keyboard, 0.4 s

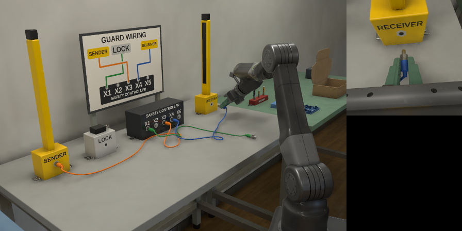R 232 518 1717, -54 68 50, 68 1 73, 13. Base. Camera 569, -1 31 95, 100 3 0

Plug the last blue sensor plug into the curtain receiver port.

> a1 f1 w1 x12
